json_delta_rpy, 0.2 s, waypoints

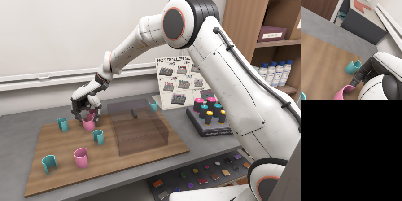R 608 470 66, -1 0 -100, 12 99 0, 26, tips 21 34 177, 21 100 178, 9 61 94, -14 58 83, -30 57 75. Base. Camera -115 283 540, 87 -12 -47, -13 -99 2

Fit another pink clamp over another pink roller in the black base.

{"arm": {"position": {"x": 0.6, "y": 0.2, "z": 20.6}, "grip": 0.08, "thumb": {"thumb_x": 0.9, "thumb_y": 12.3, "thumb_z": -2.1}, "index": {"index_x": 1.9, "index_y": -12.9, "index_z": -2.9}, "middle": {"middle_x": 0.0, "middle_y": 1.0, "middle_z": -3.0}, "ring": {"ring_x": -0.6, "ring_y": 0.9, "ring_z": -2.6}, "little": {"little_x": 0.0, "little_y": 1.0, "little_z": -3.0}}}
